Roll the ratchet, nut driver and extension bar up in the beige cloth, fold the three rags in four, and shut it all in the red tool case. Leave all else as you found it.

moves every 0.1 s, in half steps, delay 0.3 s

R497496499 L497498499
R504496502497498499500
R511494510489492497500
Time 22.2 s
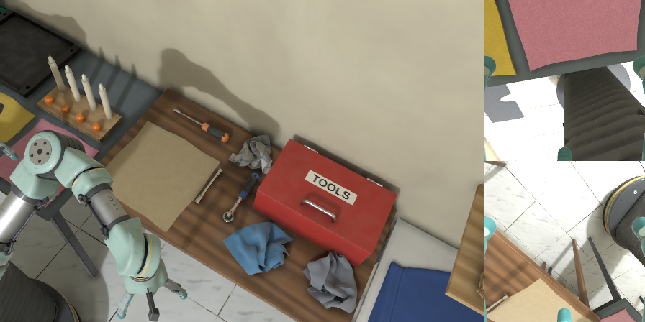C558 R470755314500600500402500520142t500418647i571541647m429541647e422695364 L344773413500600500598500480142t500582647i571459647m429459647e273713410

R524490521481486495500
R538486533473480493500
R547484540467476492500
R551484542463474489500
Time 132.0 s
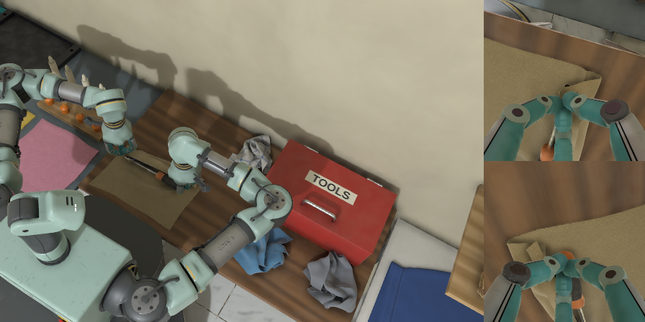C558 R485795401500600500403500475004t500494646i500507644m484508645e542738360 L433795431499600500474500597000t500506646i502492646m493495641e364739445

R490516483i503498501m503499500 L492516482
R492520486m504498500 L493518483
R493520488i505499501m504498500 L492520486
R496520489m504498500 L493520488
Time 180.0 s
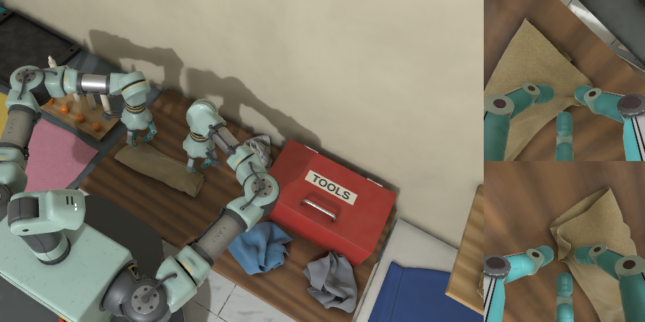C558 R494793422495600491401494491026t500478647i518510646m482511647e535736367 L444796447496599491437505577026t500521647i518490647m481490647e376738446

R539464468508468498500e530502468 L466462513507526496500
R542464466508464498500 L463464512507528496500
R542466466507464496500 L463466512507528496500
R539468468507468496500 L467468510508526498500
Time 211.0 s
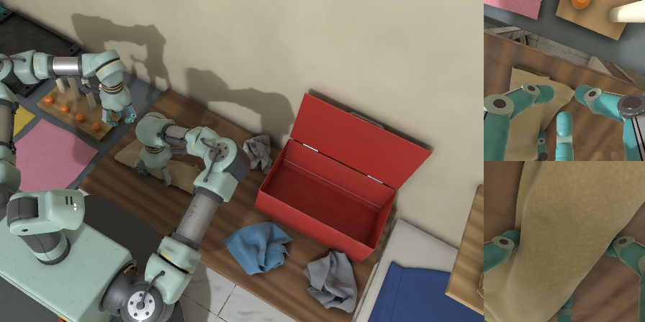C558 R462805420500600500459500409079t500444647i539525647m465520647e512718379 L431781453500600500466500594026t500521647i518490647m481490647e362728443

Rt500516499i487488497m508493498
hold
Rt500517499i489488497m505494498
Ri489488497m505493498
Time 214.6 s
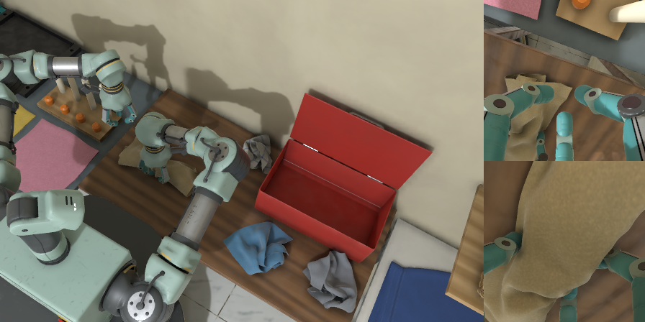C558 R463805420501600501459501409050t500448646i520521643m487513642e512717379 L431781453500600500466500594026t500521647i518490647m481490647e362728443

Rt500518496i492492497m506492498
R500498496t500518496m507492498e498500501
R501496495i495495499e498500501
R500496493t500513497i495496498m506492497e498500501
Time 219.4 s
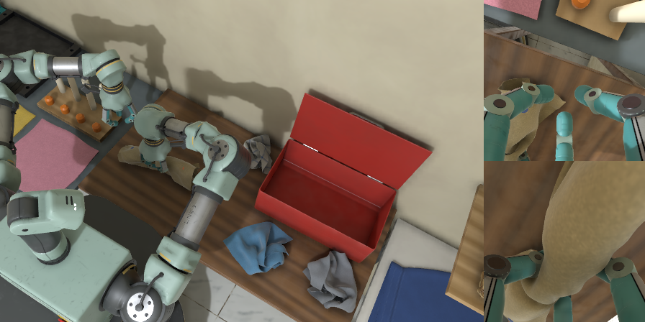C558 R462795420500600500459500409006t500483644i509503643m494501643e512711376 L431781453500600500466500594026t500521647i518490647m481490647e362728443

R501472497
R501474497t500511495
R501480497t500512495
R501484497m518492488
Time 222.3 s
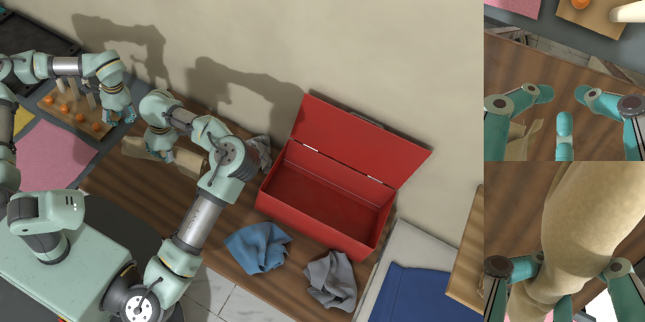C558 R470775418500600500459500409005t500484645i509502645m495500645e516698367 L431781453500600500466500594026t500521647i518490647m481490647e362728443

R543442486e520478467
R549450485502502499500
R555462483
R560470483
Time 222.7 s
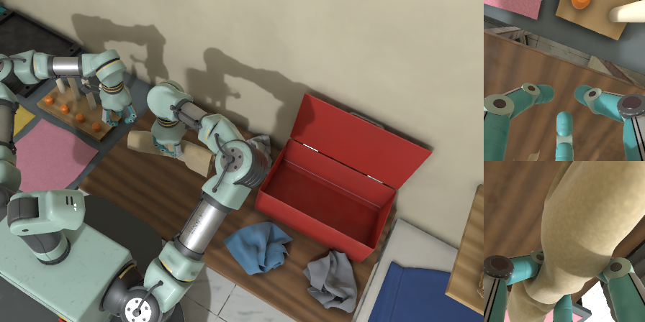C558 R476764416500600500458500409005t500484645i509502645m495500645e519693361 L431781453500600500466500594026t500521647i518490647m481490647e362728443

R564480483
R569486483
R573490482502502499500
R573494482e539512468
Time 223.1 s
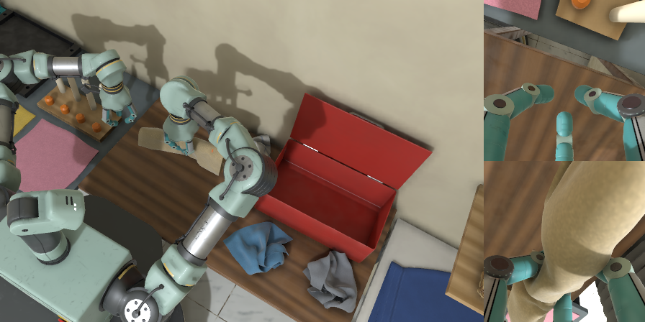C558 R485759414500600501457501410005t500484645i509502645m495500645e525692354 L431781453500600500466500594026t500521647i518490647m481490647e362728443

R573494482e536512467
R573494482501500497500e533512469
R574492484e533516469
R574492484503502498500e533516469
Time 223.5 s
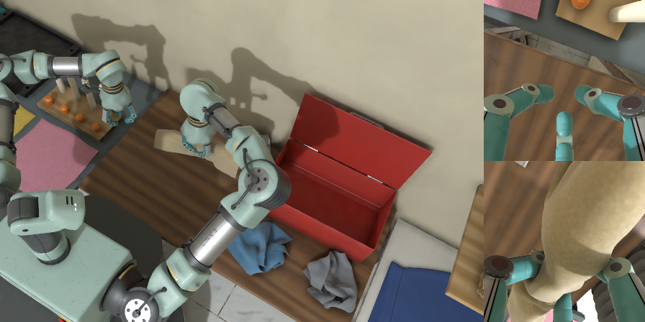C558 R498758411500600501457501410005t500484645i509502645m495500645e532693348 L431781453500600500466500594026t500521647i518490647m481490647e362728443

R574494484e533518469
R571494483e531518470
R571494483e529518474
R567492484501500497500e525518476
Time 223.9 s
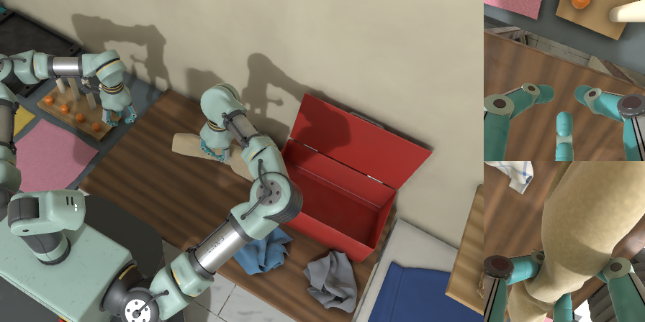C558 R511757409501600502456502410005t500484645i509502645m495500645e539696342 L431781453500600500466500594026t500521647i518490647m481490647e362728443

R547492489e516512484
R524494493e506508494
Re499502503
hold
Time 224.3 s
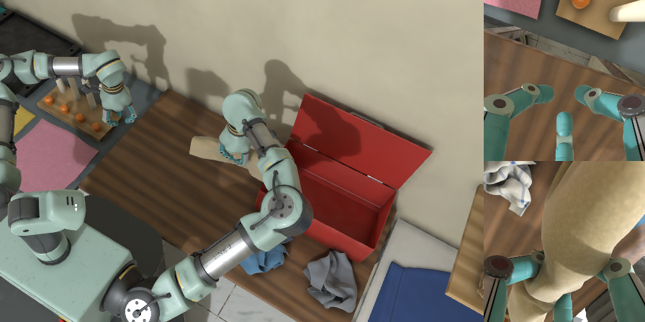C558 R523757407501600503456503410005t500484645i509502645m495500645e543699337 L431781453500600500466500594026t500521647i518490647m481490647e362728443

hold
hold
hold
R496494498
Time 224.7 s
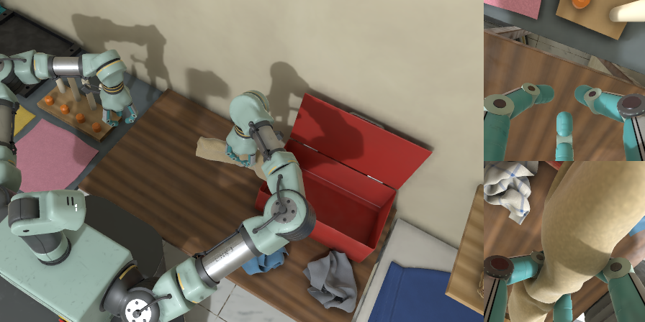C558 R525757406502600503456503410005t500484645i509502645m495500645e543699337 L431781453500600500466500594026t500521647i518490647m481490647e362728443

hold
hold
hold
hold
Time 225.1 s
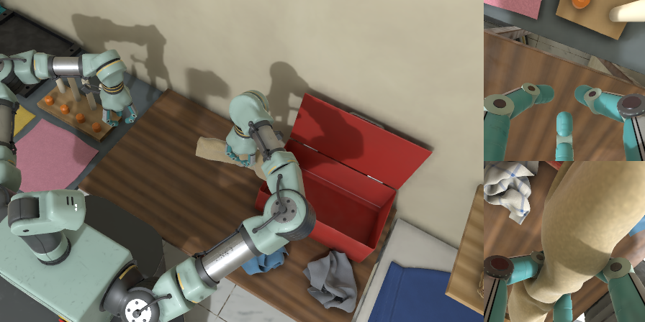C558 R525757406502600503456503410005t500484645i509502645m495500645e543698337 L431781453500600500466500594026t500521647i518490647m481490647e362728443

R524494493
R548494488503502501500
R569494483
R573494482
R573492482502500499500
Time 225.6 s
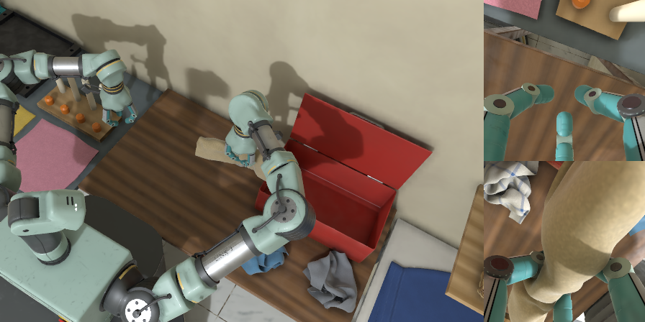C558 R526757406502600503456503410005t500484645i509502645m495500645e544699335 L431781453500600500466500594026t500521647i518490647m481490647e362728443

R571492483502500496500
R570492484e514514485
R571494483502502496500e512514486
R571494483e510514489
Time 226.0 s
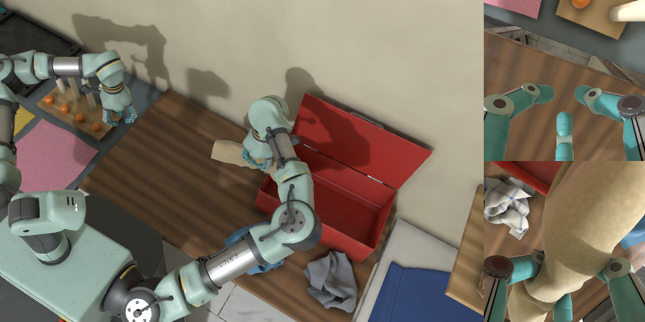C558 R539757404502600504455504411005t500484645i509502645m495500645e548703331 L431781453500600500466500594026t500521647i518490647m481490647e362728443

R571494483e511518491
R571492483e510518494
R571492483502502499500e510516497
R571492483e507516496
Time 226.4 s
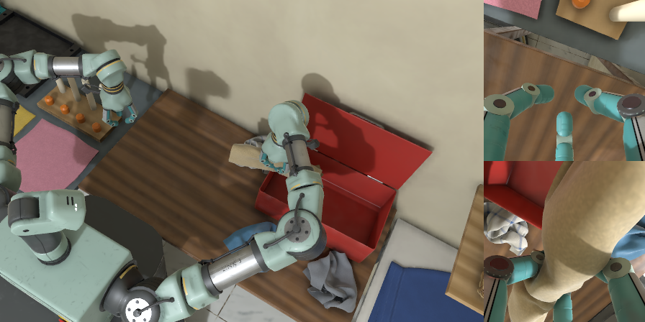C558 R552757401503600505454506411005t500484645i509502645m495500645e551705327 L431781453500600500466500594026t500521647i518490647m481490647e362728443

R570492484503502498500e506516503
R570492484e504514507
R570492484
R569496483
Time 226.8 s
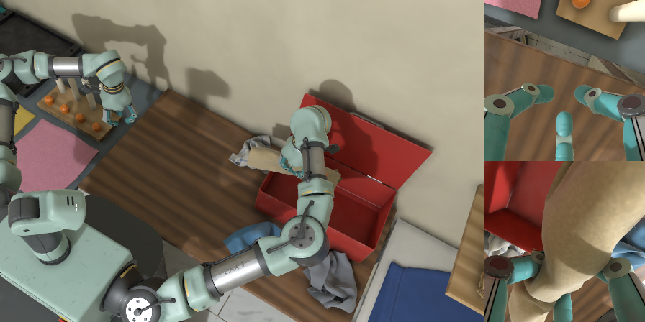C558 R565756399503600506454506412005t500484645i509502645m495500645e553708326 L431781453500600500466500594026t500521647i518490647m481490647e362728443

R564502483
R558512484501500497500
R552520486
R544530488
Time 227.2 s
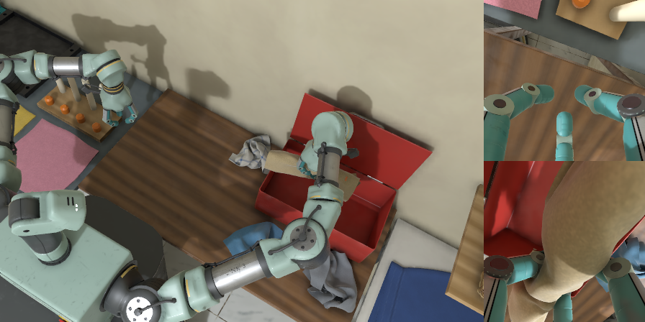C558 R577756396503600507453508412005t500484645i509502645m495500645e554711326 L431781453500600500466500594026t500521647i518490647m481490647e362728443

R540540488502502499500
R531546489
R524546490
R517540493
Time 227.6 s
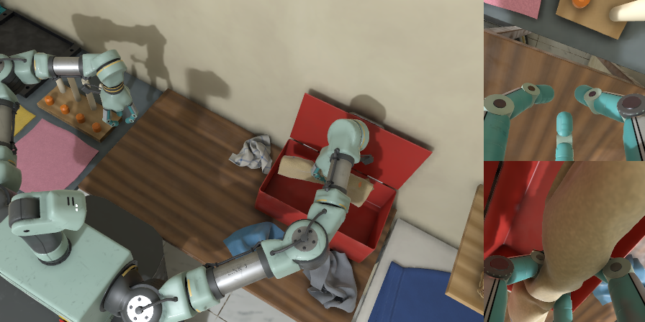C558 R587761394504600507453508412005t500484645i509502645m495500645e555715327 L431781453500600500466500594026t500521647i518490647m481490647e362728443

R512534493
R509522495
R504512495
R501502497
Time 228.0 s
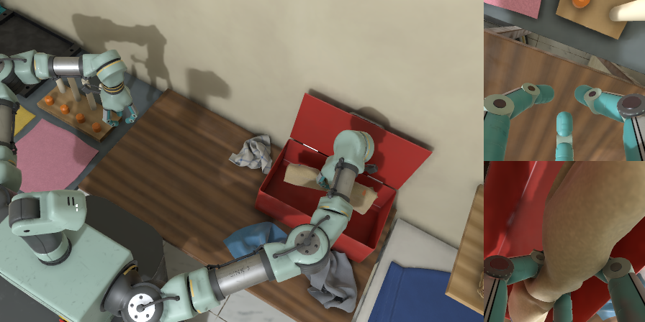C558 R592770393504600507453508412005t500484645i509502645m495500645e557721326 L432781453499600500466500594026t500521647i518490647m481490647e362728443

hold
hold
hold
hold
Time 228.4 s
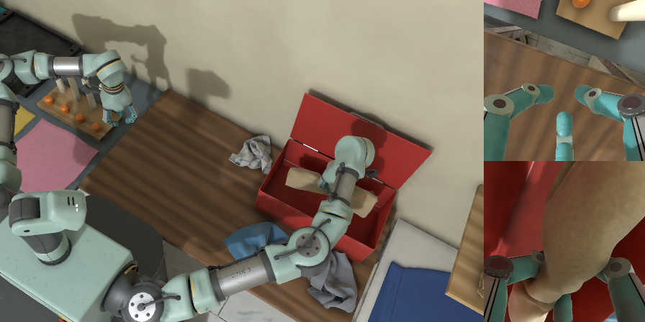C558 R593773393504600507453508412005t500484645i509502645m495500645e557722326 L432781453499600500466500594026t500521647i518490647m481490647e362728443

hold
hold
R495492499
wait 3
R496498498
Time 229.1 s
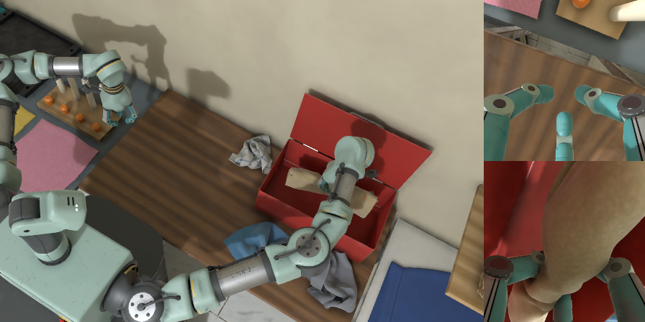C558 R593773393504600507453508412005t500484645i509502645m495500645e557722326 L432781453499600500466500594026t500521647i518490647m481490647e362728443

R496504498
R496514498e500506507
R496522498502500499500e502512499
R495530496e504516500
R495538496e505524497
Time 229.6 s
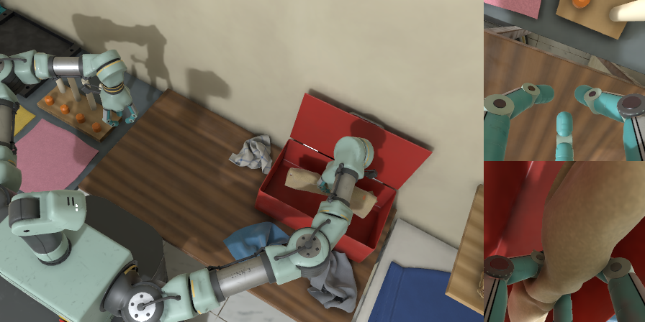C558 R593775393504600507453508412005t500484645i509502645m495500645e558723325 L431781453499600500466500594026t500521647i518490647m481490647e362728443

R495542496502500499500e504522495
R494542497
R495540496
R496538498502500499500
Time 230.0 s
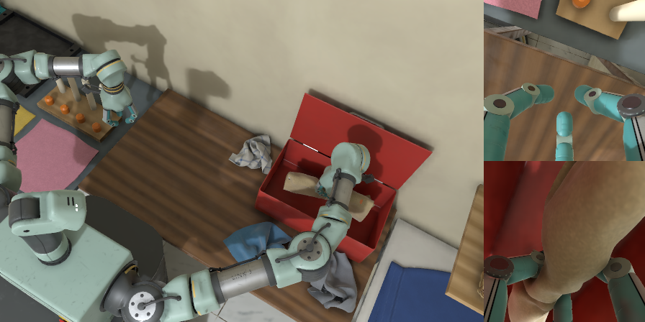C558 R593782392504600508453509412005t500484645i509502645m495500645e559726324 L432781453499600500466500594026t500521647i518490647m481490647e362728443

R497536499
R499530503503500498500
R500524507
R503520510
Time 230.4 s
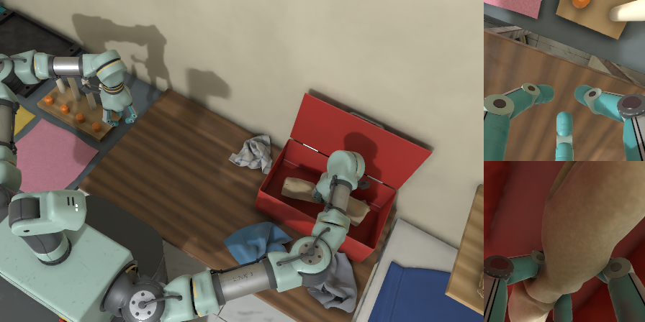C558 R593790392505600509453510412005t500484645i509502645m495500645e560729322 L432781453499600500466500594026t500521647i518490647m481490647e362728443

R503516512
R504516511
R504514511502500499500
R503516510
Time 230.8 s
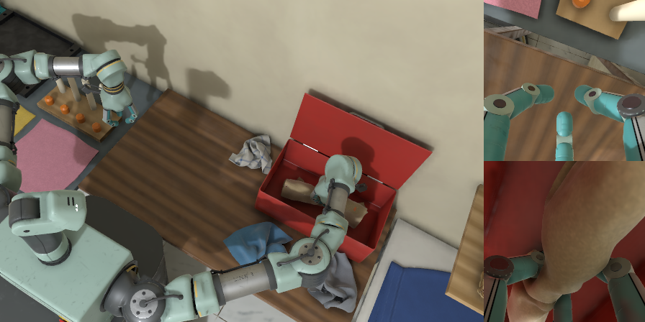C558 R593795394505599509453511412005t500484645i509502645m495500645e560732324 L432781453499600500466500594026t500521647i518490647m481490647e362728443

R504514511
R504516511501500497500
R505520513
R507522512
